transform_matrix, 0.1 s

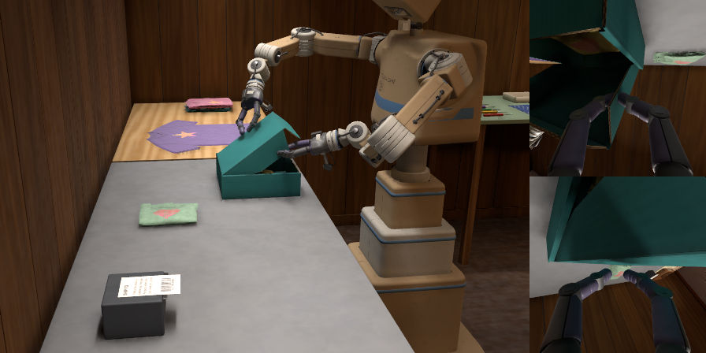R 548 -70 170, 26 65 -71, -57 70 43, 16, tips 0 -17 146, 0 16 146. L 459 115 142, 88 -38 -29, 36 93 -11, 0, tips 0 7 145, 0 -7 146. Base. Camera 746 1788 628, -13 -94 -32, -99 14 0
right matrix: -0.776 -0.573 0.264 0.548 -0.292 0.698 0.654 -0.070 -0.559 0.430 -0.709 0.170; gripper: 0.016; thumb: 0.000 -0.017 0.146; index: 0.000 0.016 0.146
left matrix: -0.311 0.359 0.880 0.459 0.003 0.926 -0.377 0.115 -0.950 -0.115 -0.289 0.142; gripper: 0.000; thumb: 0.000 0.007 0.145; index: 0.000 -0.007 0.146
base: 0.000 0.000 0.000

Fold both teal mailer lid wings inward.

right matrix: -0.775 -0.573 0.266 0.544 -0.292 0.698 0.654 -0.070 -0.560 0.429 -0.709 0.165
left matrix: -0.313 0.360 0.879 0.459 0.002 0.926 -0.378 0.114 -0.950 -0.116 -0.290 0.142; thumb: 0.000 -0.002 0.141; index: 0.000 0.013 0.134
